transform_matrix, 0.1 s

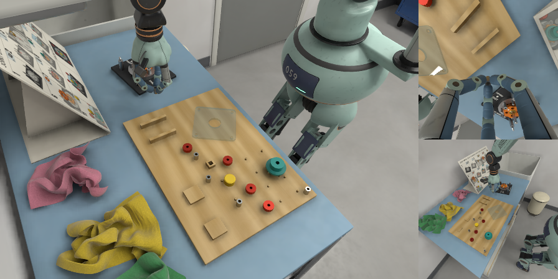R 510 -97 77, 0 1 -100, 34 -94 0, 8, tips 0 -12 146, 10 6 146, -11 6 146. Base. Camera 739 479 606, -38 -52 -77, -85 53 6
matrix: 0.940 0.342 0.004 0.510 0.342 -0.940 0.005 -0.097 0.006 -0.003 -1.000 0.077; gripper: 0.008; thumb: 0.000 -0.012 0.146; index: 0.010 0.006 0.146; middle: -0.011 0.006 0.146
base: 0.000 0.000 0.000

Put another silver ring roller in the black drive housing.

matrix: 0.940 0.342 0.003 0.512 0.342 -0.940 0.001 -0.153 0.003 0.000 -1.000 0.090; gripper: 0.000; thumb: 0.000 -0.010 0.145; index: 0.007 0.004 0.145; middle: -0.008 0.004 0.144
